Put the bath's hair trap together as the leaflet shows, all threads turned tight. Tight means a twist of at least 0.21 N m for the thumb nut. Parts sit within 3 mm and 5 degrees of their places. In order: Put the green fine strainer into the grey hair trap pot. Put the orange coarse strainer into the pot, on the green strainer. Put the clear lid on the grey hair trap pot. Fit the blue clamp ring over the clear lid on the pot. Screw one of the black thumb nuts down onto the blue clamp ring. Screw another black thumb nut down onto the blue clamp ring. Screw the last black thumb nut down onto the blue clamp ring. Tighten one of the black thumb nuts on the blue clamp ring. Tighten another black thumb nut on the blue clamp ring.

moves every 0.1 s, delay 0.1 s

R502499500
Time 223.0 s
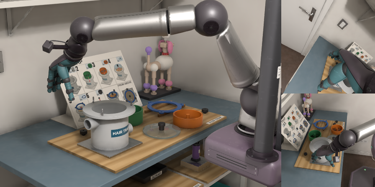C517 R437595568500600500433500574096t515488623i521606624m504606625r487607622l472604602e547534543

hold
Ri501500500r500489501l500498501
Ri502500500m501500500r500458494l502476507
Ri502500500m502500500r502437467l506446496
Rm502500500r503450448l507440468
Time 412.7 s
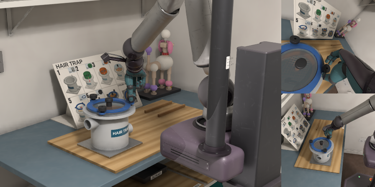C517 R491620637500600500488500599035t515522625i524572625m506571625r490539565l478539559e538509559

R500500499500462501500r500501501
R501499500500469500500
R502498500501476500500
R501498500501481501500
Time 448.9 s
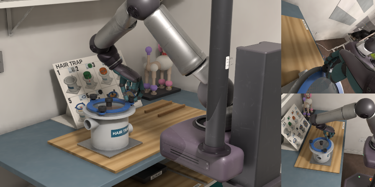C517 R491621636500600500599500488019t504530623i525563625m506563625r490543556l478542551e502527569

R502499501500501500500t501495500i500505500m500505500
Rt507489501i500511500m500511500r500500503l501498502
R502500500t511490501i499508500r500499504l500499502
Rt509495501m500504500r500498507l501498506
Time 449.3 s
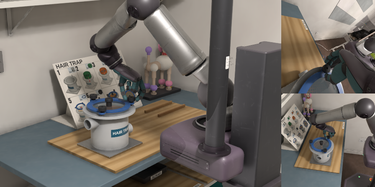C517 R491620637500600500599500487039t510520624i525573625m506573625r490542558l478541552e502527570

Rt504500500i499500500r500499504l500499504
Rt501502500r500500504
Ri499500500r500500502l500500502
Rr500500502
Rr500500502
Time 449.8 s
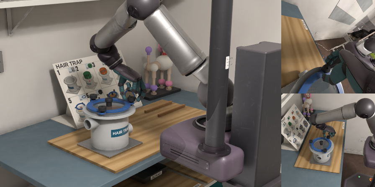C517 R491621636500600500599500487038t514520624i524573625m506573625r490541565l478539558e502527570

Rl501500502
Rr500499501
R502496500500499500500t500499500i500501500m500501500
R502491500500498500500
R501483500500491500500
R501476500500480500500
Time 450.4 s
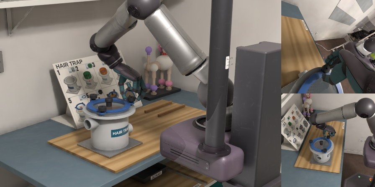C517 R491618637500600500599500490040t514519624i524574625m506574625r490540566l479539560e503526569

R499475500500466500500
R497478500500452500500
R491484502500443500500
R486490503500438500500
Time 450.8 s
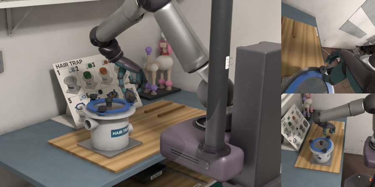C517 R490611637500600500594500534040t514519624i524574625m506574625r490540566l479539560e513518563

R482495504500437500500
R479498504501436500500
R478499504501436500500
R478500503501435500500
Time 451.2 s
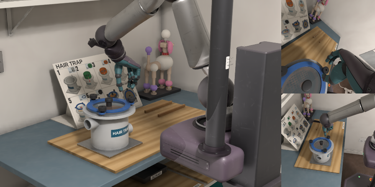C517 R484610638500600500550500586040t514519624i524574625m506574625r490540566l479539560e527512561

R478500504500435500500
R478500504500436501500
R480499504500440501500
R483499504501449501500
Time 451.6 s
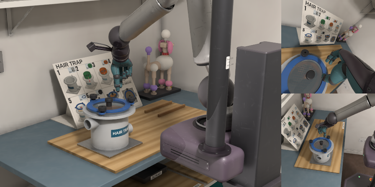C517 R476611639501600499482501598040t514519624i524574625m506574625r490540566l479539560e538508564

R486498504501456501500
R488498504501461501500
R489499504500464501500
R489499505500465501500
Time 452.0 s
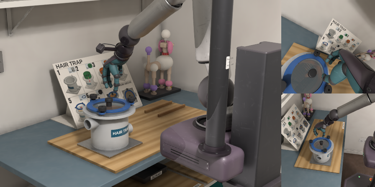C517 R472611640501600500440501580040t514519624i524574625m506574625r490540566l479539560e542508570

R489499504500465501500
R488498504500464501500
R487498503500460501500
R485498504500456501500
